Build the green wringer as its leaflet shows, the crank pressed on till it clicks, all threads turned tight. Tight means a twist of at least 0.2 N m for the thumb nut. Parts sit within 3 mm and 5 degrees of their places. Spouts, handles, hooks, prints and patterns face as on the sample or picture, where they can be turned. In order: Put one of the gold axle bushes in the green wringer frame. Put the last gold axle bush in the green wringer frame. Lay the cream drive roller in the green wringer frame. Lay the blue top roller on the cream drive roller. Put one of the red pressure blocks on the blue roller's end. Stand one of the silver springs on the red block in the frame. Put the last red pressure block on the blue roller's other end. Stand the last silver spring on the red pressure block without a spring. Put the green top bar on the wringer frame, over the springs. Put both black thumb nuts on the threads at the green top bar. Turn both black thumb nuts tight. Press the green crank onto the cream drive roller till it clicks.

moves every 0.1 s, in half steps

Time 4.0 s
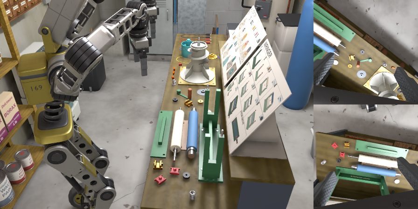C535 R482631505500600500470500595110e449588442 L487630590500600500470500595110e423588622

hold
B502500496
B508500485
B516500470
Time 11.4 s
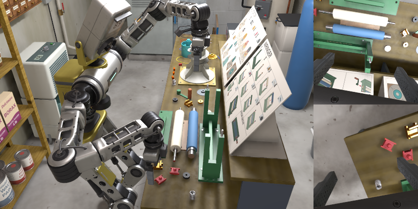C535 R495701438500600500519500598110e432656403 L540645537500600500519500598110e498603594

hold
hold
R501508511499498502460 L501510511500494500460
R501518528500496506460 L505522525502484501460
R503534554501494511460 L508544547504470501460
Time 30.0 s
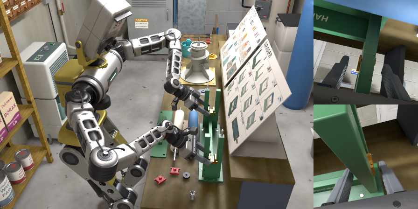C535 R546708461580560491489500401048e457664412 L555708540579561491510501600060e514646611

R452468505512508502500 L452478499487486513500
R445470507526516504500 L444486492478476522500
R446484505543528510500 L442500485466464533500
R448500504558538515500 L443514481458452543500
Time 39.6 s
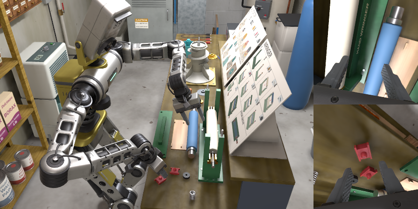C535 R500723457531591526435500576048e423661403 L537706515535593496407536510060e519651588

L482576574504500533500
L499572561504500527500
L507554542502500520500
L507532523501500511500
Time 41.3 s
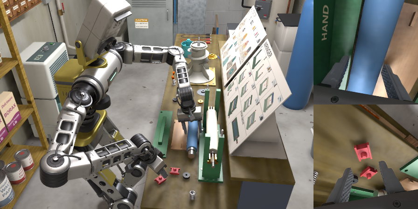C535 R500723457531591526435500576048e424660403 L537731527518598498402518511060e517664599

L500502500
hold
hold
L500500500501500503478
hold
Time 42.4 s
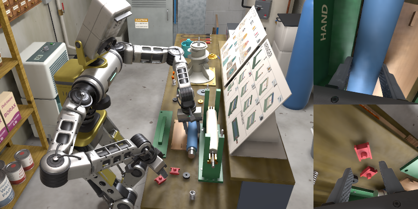C535 R500723457531591526435500576048e423660403 L537731527517599498402517511047e517664598

L502454494
L502422488
L499396483
L499382479499500497500
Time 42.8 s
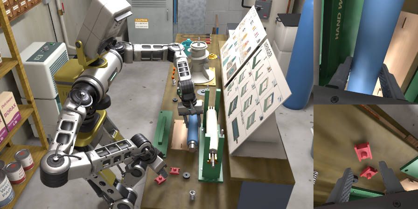C535 R500723457531591526435500576048e423660403 L537718525517599498402517511047e518658598

L500378475
L500378473
L502378473499500497500
L502378473499500496500
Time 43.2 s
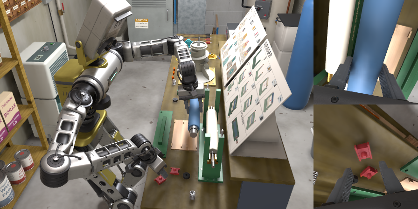C535 R500723457531591526435500576048e423660403 L537696521517598498402517511047e518646592

L505378472500500494500
L512384470499500491500
L522394465497500489500
L539422458497500484500
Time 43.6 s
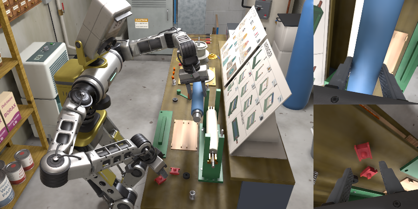C535 R500723457531591526435500576048e424660403 L540669513523597498403523511047e516633584

L552454450498500480500
L559492448498500480500
L558514452497500482500
L544520468498500487500
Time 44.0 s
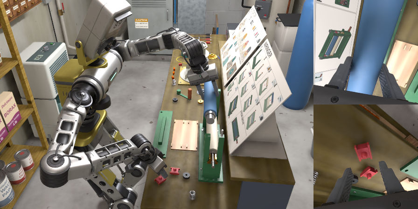C535 R500723457531591526435500576048e424660403 L552666502535593496407536511047e514631572

L527514482499498491500
L511506493
L501498498499500497500
hold
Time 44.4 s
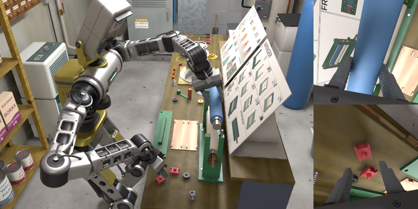C535 R500723457531591526435500576048e424660403 L556669500539592496408539510047e514633570

hold
L498494499
L498494499501500498500
hold
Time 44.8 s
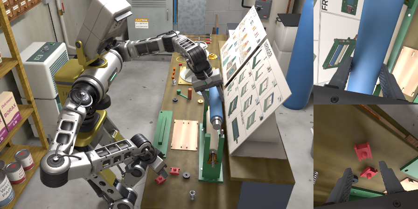C535 R500723457531591526435500576048e423660403 L556669500539592496409539510047e514633570

hold
L496492499
hold
hold
R497508501 L497500501
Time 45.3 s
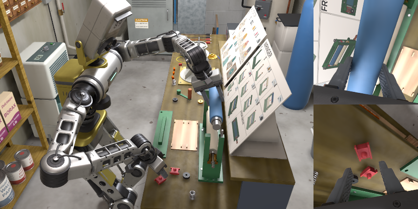C535 R500723457531591526435500576048e423660403 L556669500539592496409540510047e514633570

R497518501 L497508503
R499532502 L497520503
R500540500 L497528501
R498534499 L497536501
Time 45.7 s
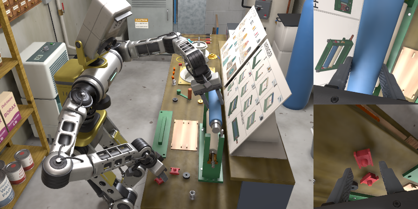C535 R500729457530591526435500576048e425662403 L556674500539592496409540510047e515635571

R498522499 L497540501
R500510500 L497544501
L497550501
L497556501502500501500
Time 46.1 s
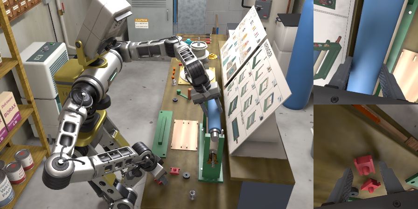C535 R500732457531591526435500576048e425663403 L556685500539592496409540510047e517641572

R497500501 L497554501
L496544499
L496532501501500498500
L496516499
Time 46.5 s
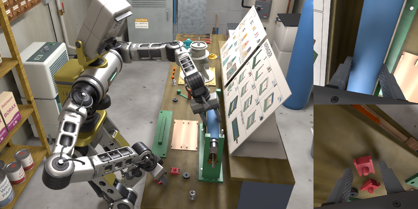C535 R499733457531591526435500576048e425663403 L556696500539592496409539510047e517646572

L497506501
hold
hold
R500500500501500498477 L500500500500500500512
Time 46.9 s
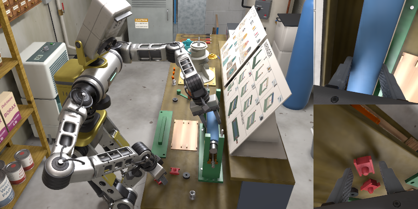C535 R499733457531591526435500576048e425663403 L555698500540592496409540510047e517647572

hold
R500500500500500500500
R500500500
R500498500 L497500501
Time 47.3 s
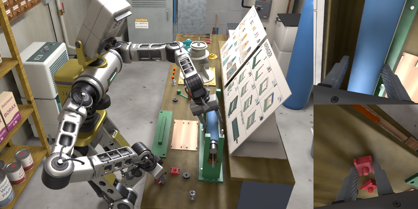C535 R499733457531591527435500576028e425663403 L555698500540592496409540510059e517647572

R500496500 L496496501
R502486501500502500500 L491480501
R503470503500504500500 L482462505
R507444511499508502500 L473454518501500503500
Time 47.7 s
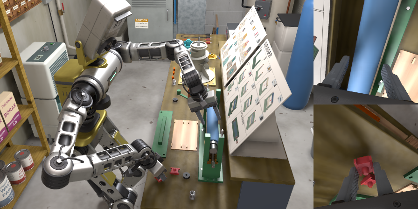C535 R500728457531591526437500577028e424662403 L552692501540592496409540511059e517644573

R514420521499514502500e518484497 L464454539501502503500
R524404535499520502500 L457466566503506505500
R532394550499524504500 L452486594504508508500
R540394564499526504500 L452506615505512510500
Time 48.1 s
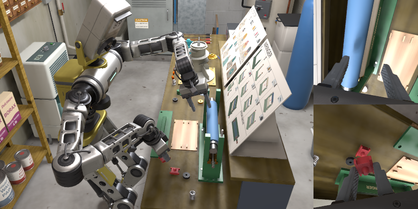C535 R505707466533592520449499586028e433660404 L543687517536593496408536516059e518641588

R548400572499524502500 L452518627507516511500
R554410581500524500500 L453524632509520511500
R558416586500522500500 L455528632510522509500
R561424591500522500500 L458532634511526510500
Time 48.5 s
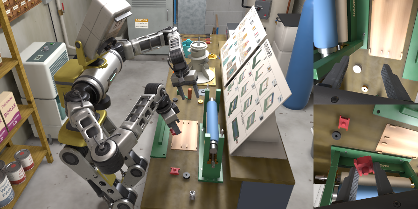C535 R517687483535592514465499594028e461658413 L533691545529596497410529532059e512644615

R564432595500522500500e616454589 L463534633511530510500e432518623
R567438598500522500500 L467538634511534510500e417522618
R571444599501520498500 L469540633511536510500e405524610
R574454602501522498500 L471542634509538511500
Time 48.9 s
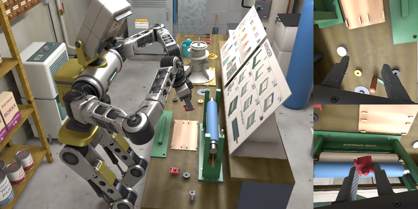C535 R532674504537593508481499598028e484648434 L526699573522597498419520556059e495649641

R576460603501522498500 L474542630510540509500
R578468603499524497500 L478544632510542509500
R582474605499524496500 L482542633510542509500
R577482599500524494500 L482542633510544509500
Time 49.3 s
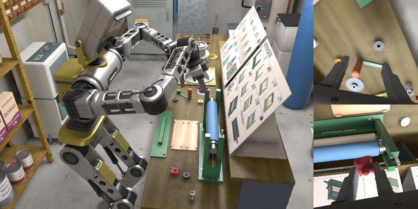C535 R549668527538592500499500600028e495640462 L522709602515599498439511579059e469652656

R571488586500520494500 L484544632507544511500e403510525
R557492565501516496500 L486544632507544511500e419508516
R538496544501510496500 L486542632507546511500e436504509
R522498522501506496500 L489536625504542512500e458498505
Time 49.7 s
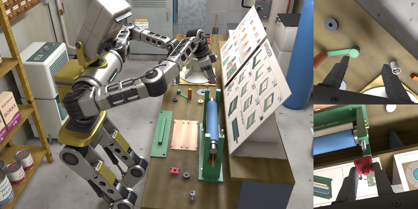C535 R559666540540591495511500599028e495637486 L519718631506600499467503594059e451654660

R510500508 L491532613504538512500e476500503
L492524588504530508500e489500501
L493516559503520505500e496500501
L498508533501510503500e502500501
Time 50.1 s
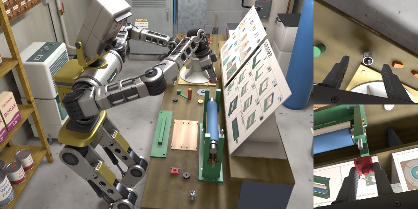C535 R560666540541591496511500599028e495636488 L517723647500600499484501599059e447654661

Le504500501
hold
hold
hold
hold
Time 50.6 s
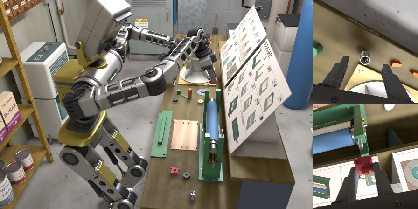C535 R560666540541591496511500599028e495636488 L517723648500600500486500599059e448653661

hold
L502500501
hold
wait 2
R500508500 L500508500500500500485
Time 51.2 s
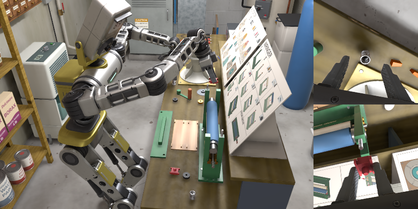C535 R560666540541591496511500599028e495636488 L518723648500600500486500599059e448654661

R500518500 L500518500
R500532500 L500532500
R502542501e506516489 L500540500
R502546501 L500536500
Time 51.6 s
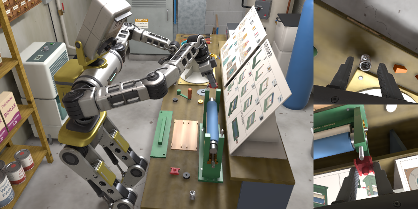C535 R560674540541591495511500599028e496639486 L518730648500600500486500599044e450653661

R500544500 L500524500
R498544499 L498512499
R500546500
R499544502
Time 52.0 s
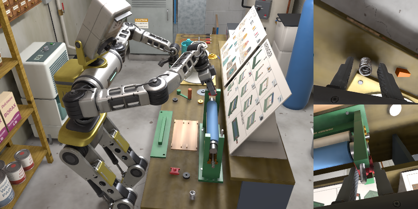C535 R560684540541591496511500599028e497645484 L517733648500600500486500599044e451653660

R500538500
R500526500
R500514500
hold
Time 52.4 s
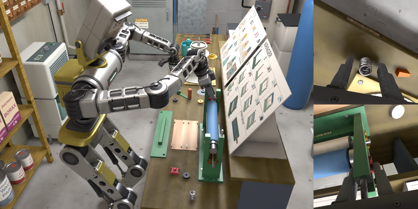C535 R560688540541591496511500599028e497648483 L517732648500600500486500599044e451653660

R500502500
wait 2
R500502500500500500510 L502500501500500500474
R500502500500500500507
hold
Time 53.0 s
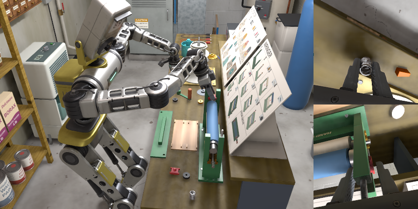C535 R560688540541591495511500599035e497648483 L518732648500600500486500599021e451653660

hold
R500498500
R500492500 L501496498
R500478500 L502486494
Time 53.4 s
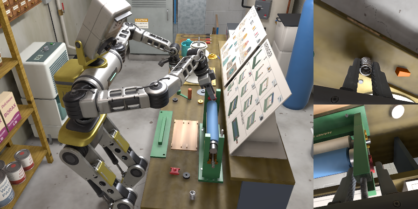C535 R560687540541591495511500599035e497648483 L518732648500600500486500599021e451653660

R500460500 L504472489500502500500
R492446504500498500500 L511456472
R480438508497494501500 L522438451500502500500
R455448510492486504500e494464494 L532428426500504500500
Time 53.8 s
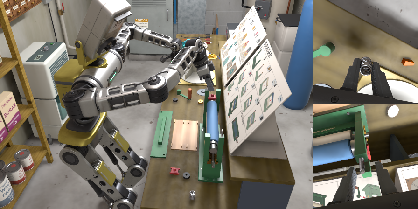C535 R558677541540591496509501600035e497643484 L520723642500600500487500599021e452653660

R427470505488474504500 L540422410502506501500
R407496488483458507500 L543420400502506501500
R395518468478442510500 L543420394499506502500
R392534444472430510500 L541422394499506502500
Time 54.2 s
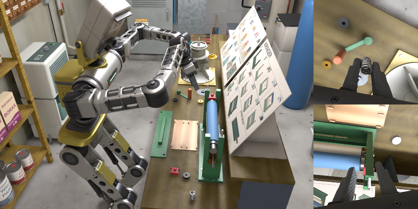C535 R539675539538593496479513597035e497641474 L529706621500600501492499600021e467653657

R400542421468420508500e489514398 L541424394500508500500e593478461
R409548405467414510500e479514390 L542426392498508499500e591466454
R418550397467412510500 L542428390500506500500e593466442
R427554394467410510500 L541434387500506500500
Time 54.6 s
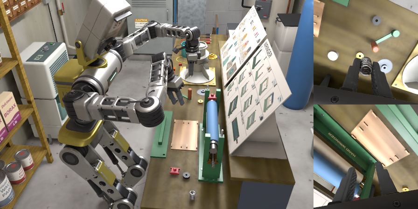C535 R517685517535594497422531554035e492644451 L539688594500600501497499600021e487647647

R435558390467406510500 L542436385500508500500
R444560387465404510500 L542440385498508499500
R454562388467404510500 L543446381498508499500
R467564395467402510500 L544452380500508500500e563460392
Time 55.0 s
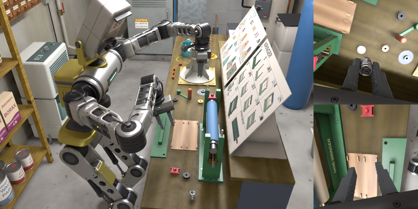C535 R506698493531595497406530482035e478650427 L548675569499600500503500600021e505641628

R478566400469400511500 L544458378500510500500e548448385
R494566408471402512500 L542464383499510497500e538454384
R510568419473404510500 L538472397499508497500e527470393
R526568433475408511500 L531482420501506498500
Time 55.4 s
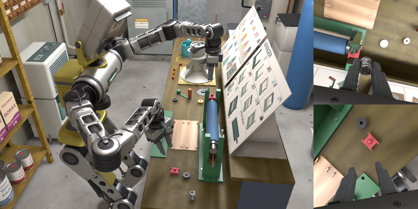C535 R506713475525597497441513420035e461655413 L557668545499600500509500600021e514632603

R538564449478416510500 L520490445500504500500
R539552464483430507500 L512496470498504499500
R530536478488452504500 L506498489
R520520490492474504500
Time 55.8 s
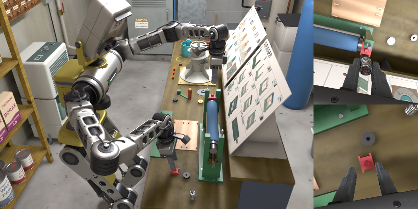C535 R513723468521598497481501402035e459658412 L559667540500600500511500599021e515630594

R509508497497490501500 L500500500
hold
R500500500500500500500
hold
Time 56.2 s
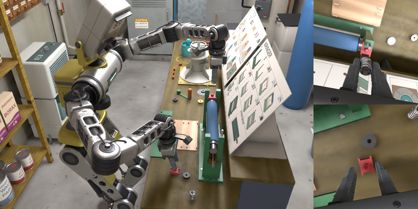C535 R514724467521598497484500401035e460658412 L559667540500600500512500599021e515630594

hold
R500508500500500500513
R500518500
R500530500
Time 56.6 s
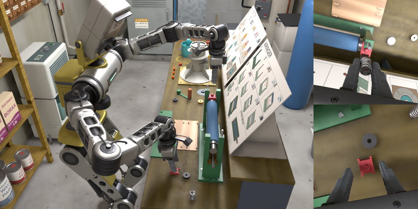C535 R514726467520598497484500401048e460659413 L559667540500600500511500599021e515630594

R499538502e505510504
R499534502
R500522500
R500512500
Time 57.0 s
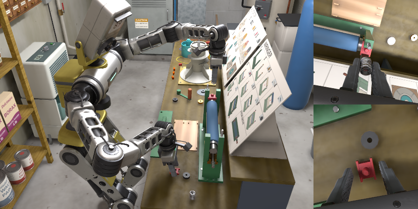C535 R514732468520598497484500401048e461661413 L559667540500600500511500599021e515631594

hold
hold
hold
R500498500500500500477
hold
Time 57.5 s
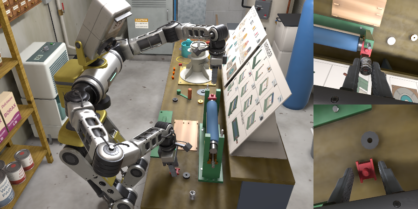C535 R514733468520598497484500401030e461662413 L559667540500600500511500599021e515631594

hold
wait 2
R500498500
R500488500
R500474500
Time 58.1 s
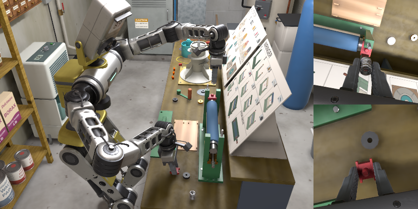C535 R514732468521598497484500401028e461661413 L559667540500600500511500599021e515631594

R501452498
R503426499
R507400498500498500500
R511384497
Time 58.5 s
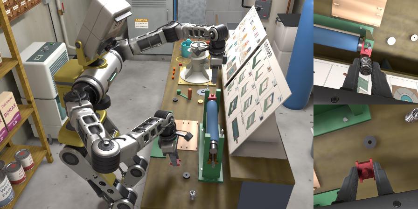C535 R515717467521598497484500401028e460655412 L559667540500600500511500599021e515631594

R518378495e503444503
R530378493500498500500
R544382489
R557390487499498502500
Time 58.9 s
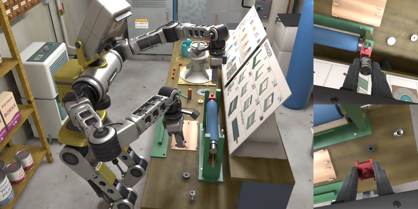C535 R521690466521598497486500401028e462644414 L559667540500600500511500599021e515631594

R574400486500496500500
R587412484
R592432484498498499500
R589452485498498499500e546472551
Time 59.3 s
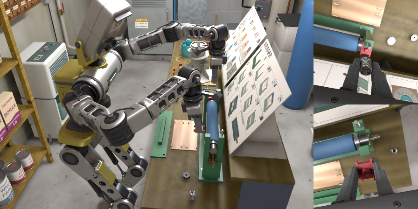C535 R539671462520598498488500401028e472637423 L559667540500600500511500599021e515631594

R573470488e536478543
R549484491
R527494494
R511500497
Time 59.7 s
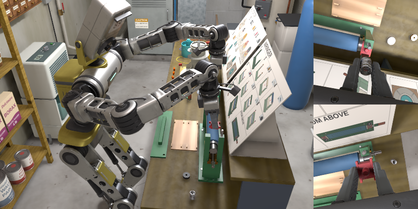C535 R550666461520598498489500401028e478634430 L559667540500600500512500599021e515630594

hold
hold
R501510498
R501518498
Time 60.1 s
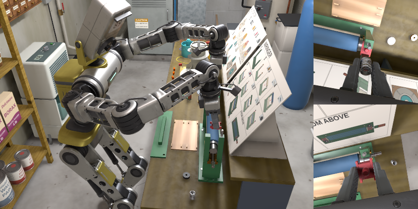C535 R550667461521598497489500401028e478634430 L559667540500600500511500599021e515630594

R501532498500498500500
R501542498
R500546500
R500544500
